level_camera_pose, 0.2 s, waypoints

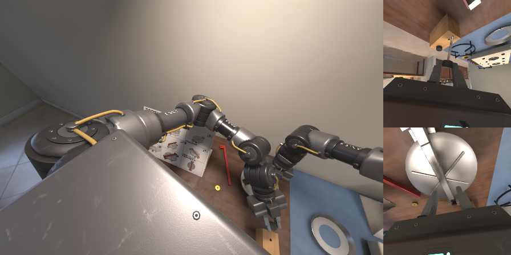R 361 648 183, -16 95 -26, 86 1 -51, 44. L 284 563 9, 31 70 -64, 95 -19 25, 25. Base. Camera 749, 0 78 62, 100 0 0
R590662296484595474586501449044 L571641252531570436595481525025 B500500500

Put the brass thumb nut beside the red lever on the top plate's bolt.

R589658283477596485569505428044 L562639264534578447593464508000
